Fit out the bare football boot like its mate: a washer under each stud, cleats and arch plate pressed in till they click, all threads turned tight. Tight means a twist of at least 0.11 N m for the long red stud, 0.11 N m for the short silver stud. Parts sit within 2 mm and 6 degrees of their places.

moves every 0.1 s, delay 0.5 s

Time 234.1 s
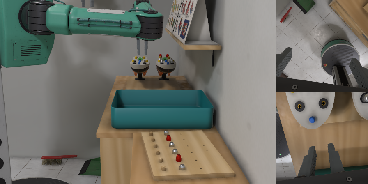C515 R505560655500600501600500507023e510520562 L426504772499600500555501416110e333465768

R502503436500497500500
R502503436499498500500
R502503436499498500500
R502504436500498500500
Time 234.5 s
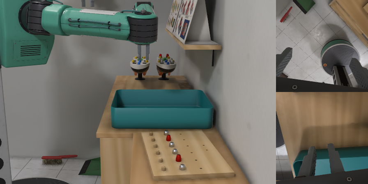C515 R507562627500600501599500510023e501520534 L426504772499600500555501416110e333465768

R503505436500498500500
R504506437499498500500
R505508437499498500500
R507510438500498500500e456491474
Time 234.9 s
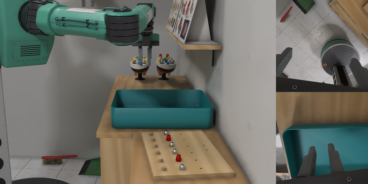C515 R508564598500600501599500514023e484517508 L426504772499600500555501416110e333465768

R508514440500497500500e461493481
R510517441
R512521442499498500500
R514525445499497500500
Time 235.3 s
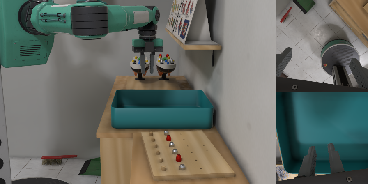C515 R510567570500600501599500517023e461511490 L426504772499600500555501416110e333465768

R516529447
R517532450499498499500e497499499
R514533458500497499500e501503500
R510532469e507505502
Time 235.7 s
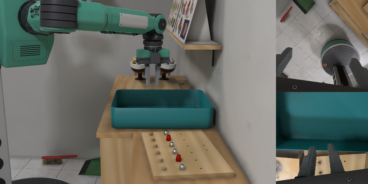C515 R515575544499600502598500521023e445507483 L426504772499600500555501416110e333465768

R505528484499498499500
R501521496
R499511500
R499502500500500500500
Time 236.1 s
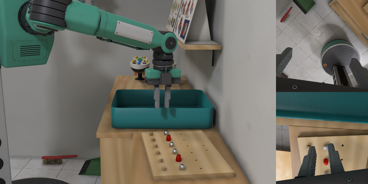C515 R523589522500600502597500524023e443506482 L426504772499600500555501416110e334465768

hold
hold
hold
hold
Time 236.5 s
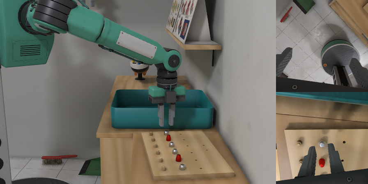C515 R525599518500600501597500526023e446507483 L426504772499600500555501416110e334464768

R499499502
R498499503
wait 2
R500504499
R500510497
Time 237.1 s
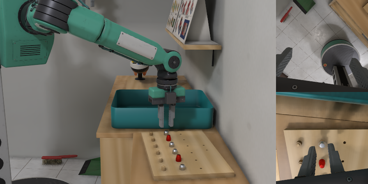C515 R525599518500600501597500526023e446507483 L426504772499600500555501416110e333464768

R499514498
R499514499
R499508500
hold
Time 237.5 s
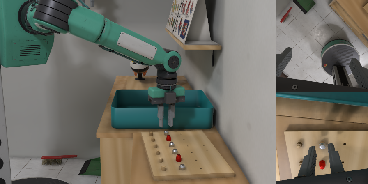C515 R525600519500600501597500526023e446507483 L426504772499600500555501416110e333464768

hold
R499498500500500500477
hold
R499499500
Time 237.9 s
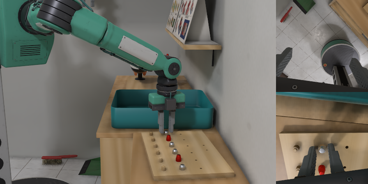C515 R525605518500600501597500526023e448507484 L426504772499600500555501416110e333464768

hold
hold
hold
hold
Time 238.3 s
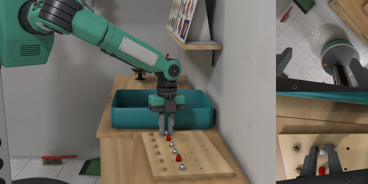C515 R525606518500600501597500526015e449507484 L426504772499600500555501416110e333464768

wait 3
R498497500
R499495500
R499493500
R499492500
R499492500
R499492500
hold
R499497500
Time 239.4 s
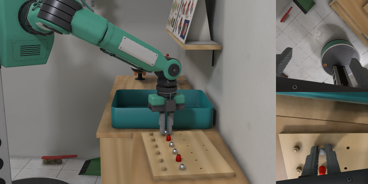C515 R525605518500600501597500526015e448507484 L426504772499600500555501416110e333464768

hold
hold
R498486501
R498472503500499500500
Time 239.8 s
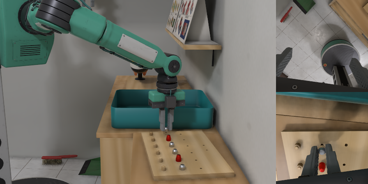C515 R525602518500600501597500526015e447506484 L426504772499600500555501416110e333464768

R494465515500493500500e491500497
R490464530500485500500e494501498
R487467543500479500500e501503500
R484473553500475501500e510505503
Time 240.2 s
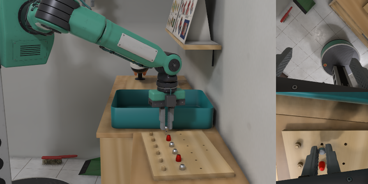C515 R525601518500600501597500526015e446506483 L426504772499600500555501416110e333464768

R483479558500474500500
R482483558500475500500
R482484558500475501500
R482484558500474501500
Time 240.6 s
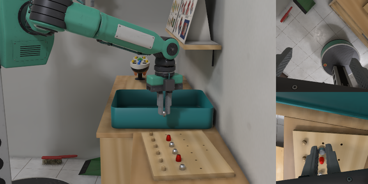C515 R522586527500600501591499541015e443506482 L426504772499600500555501416110e334465768

R483484559500474500500
R484485559501475500500
R485486560501475501500
R486486560500474501500
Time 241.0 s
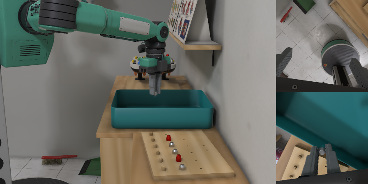C515 R514577552500600500568500573015e452508486 L426504772499600500555501416110e334464768

R487487560500474500500
R488488560501475500500e547508546
R490489561501475500500
R491489561500474500500
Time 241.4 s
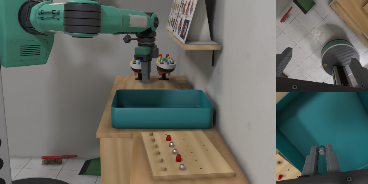C515 R507570578500600500534500594015e470513496 L426504772499600500555501416110e333464768

R491491561500474500500
R493492562501475500500
R494493562501475500500
R495493561501475500500
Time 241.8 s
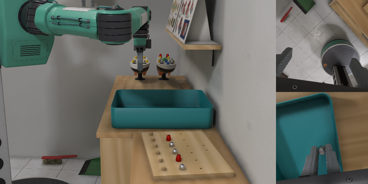C515 R502565605500600500495500600015e490518516 L426504772499600500555501416110e333465768

R496494561501474500500e516499565
R496494561501474500500e511496566
R496494561501475500500e507495563
R496497560501475499500e502499563
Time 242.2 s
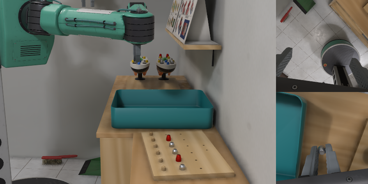C515 R498561633499600499456500590015e505520545 L426504772499600500555501416110e333465768

R497503553501474499500e498503555
R498509542501475500500e496503543
R499516523501481500500
R500518506501488500500
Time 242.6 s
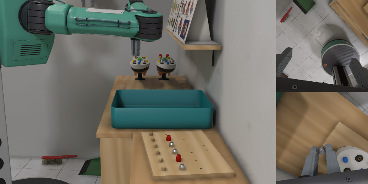C515 R496559660499600499425500566015e511519573 L426504772499600500555501416110e333464768

R501512498501494500500
hold
hold
hold
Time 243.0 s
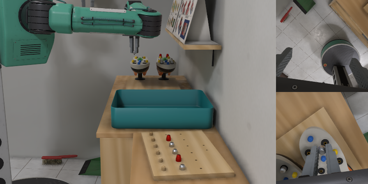C515 R495561683499600499406499533015e509520592 L426504773499600500555501416110e333464768

hold
hold
R500499497
R500499497
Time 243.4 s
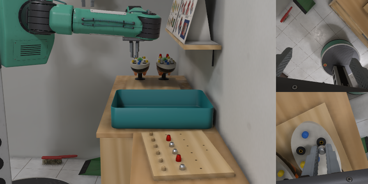C515 R495566683499600500403499525015e509522591 L426504772499600500555501416110e333464768

hold
hold
R500506498
R500511498
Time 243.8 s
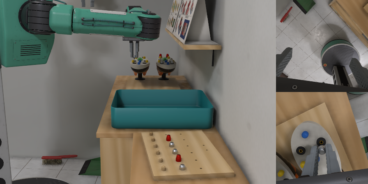C515 R495566683499600500403499525015e509522591 L426504773499600500555501416110e333464768

R499511498
R499508498
R499505499
R499503499
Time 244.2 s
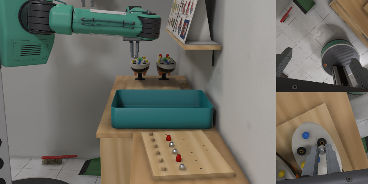C515 R495566683499600500403499525015e509523591 L426504773499600500555501416110e333464768

hold
R500500498
hold
hold
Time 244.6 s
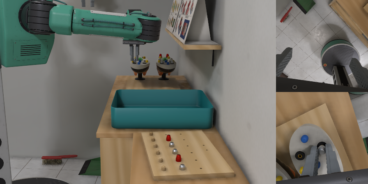C515 R495570682499600500403499526015e509524590 L426504773499600500555501416110e333464768

R500500498500523500500
R500500498499546500500
R500500498499554500500
R500500498500555500500
R500500498500554500500
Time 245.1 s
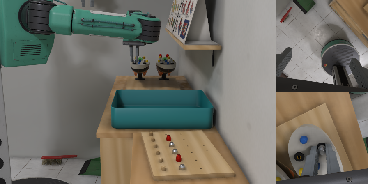C515 R495571683499600500403499525015e509525590 L426504773499600500555501416110e333464768

R500500498499554500500
R500500498499554500500
R500500498499554500500
R500500498499554500500
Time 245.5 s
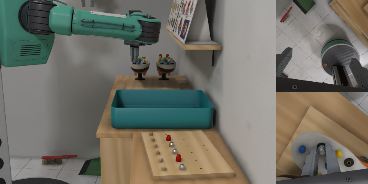C515 R495571683499600500448500585015e509526590 L426504773499600500555501416110e333464768

R500500498499554500500
R500500498499554500500
R500500497499554500500
R500500497499554500500
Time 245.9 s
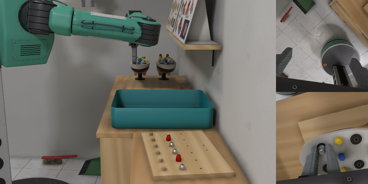C515 R495571683499600500527500596015e509528591 L426504773499600500555501416110e333464768

R500500497499552500500
R500500497499539500500
R499500497500525500500
R499500497500518500500
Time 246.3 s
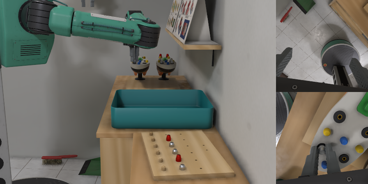C515 R495571683499600500589501545015e508531591 L426504773499600500555501416110e333464768

R499500497499517500500
R499500497499518500500
R499500497499520500500
R499500497499533500500
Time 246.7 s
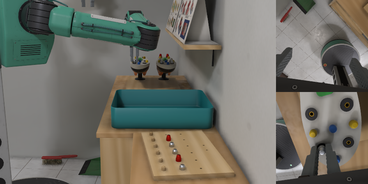C515 R495571683499600501599501486015e508532591 L426504773499600500555501416110e333464768

R499500497499547501500e499504503
R499500497499553501500
R499500498499551500500e502492499
R499500498500538500500
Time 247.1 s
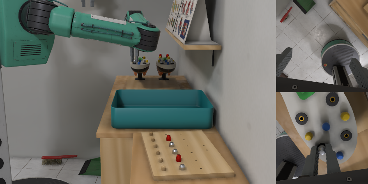C515 R495571683499600501591501458015e508533591 L426504773499600500555501416110e333464768

R499500498500525500500
R499500498499519500500
R499500498499518500500
R499500498500517500500e500499501
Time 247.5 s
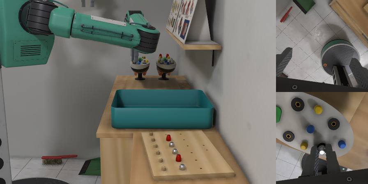C515 R495571683499600501546501411015e508535591 L426504773499600500555501416110e333465768

R499500498500520500500
R499500498499533501500
R499500498499546501500
R499500498500552500500
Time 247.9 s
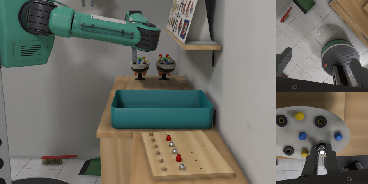C515 R495571683500600500504501400015e508533591 L426504773499600500555501416110e333465768

R499500498500550500500
R499500498499531500500
R499500499499511500500
hold
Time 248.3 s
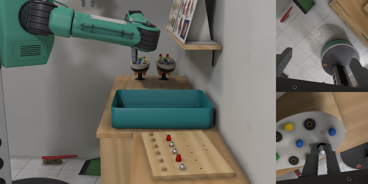C515 R495571683499600500456500410015e508534591 L426504773499600500555501416110e333465768

hold
R499500499500499500510
R499500499500499500508
hold
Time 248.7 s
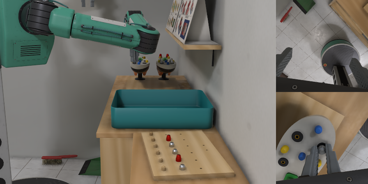C515 R495571683500600500419500441015e507535591 L426504773499600500555501416110e333465768

hold
R500499498501497500500
R500499498501479500500
R500499499500459500500
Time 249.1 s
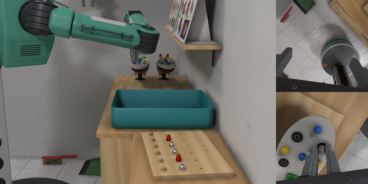C515 R495571683500600500419500441023e507535592 L426504773499600500555501416110e333465768

R499499499500451500500
R499499499500450500500
R500499499501449500500
R500499499501450501500
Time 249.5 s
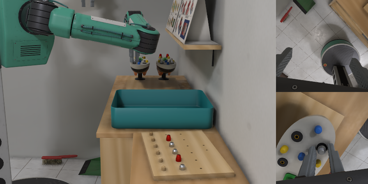C515 R495572682500600500428500430023e508535591 L426504773499600500555501416110e333465768

R500499498500450500500
R500499498500450500500
R499499499501450500500
R499498499501449500500
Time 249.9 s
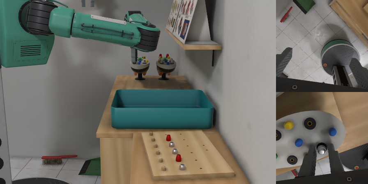C515 R495571683500600500497500400023e508532591 L426504773499600500555501416110e333465768

R500498499500449500500
R500499499500450500500
R499500499501450500500
R500499498501450500500
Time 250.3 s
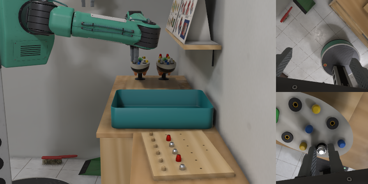C515 R495571683499600500567501426023e509530591 L426504773499600500555501416110e333465768

R500499498500450500500
R499499499500449500500
R499499499500449500500
R500499498501450500500
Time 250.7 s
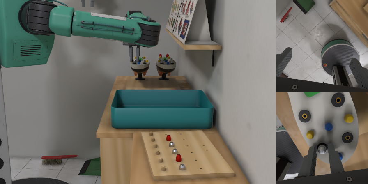C515 R495571683499600500600501495023e509528591 L426504773499600500555501416110e333465768

R500499498501450501500
R500499499500450500500
R500499499500449500500
R499499499500449500500
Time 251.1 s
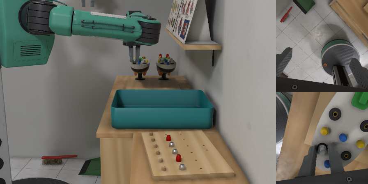C515 R495571683499600499575501566023e509526591 L426504773499600500555501416110e333465768

R499499499500450500500
R499499499501450500500
R500499499501449500500
R500499498500453500500
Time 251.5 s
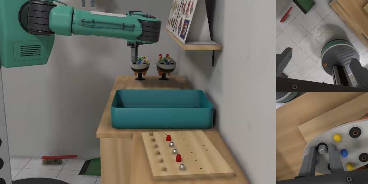C515 R495571682499600499507501600023e509525590 L426504773499600500555501416110e333465768

R500499499500471500500
hold
R499499499500499500500
hold
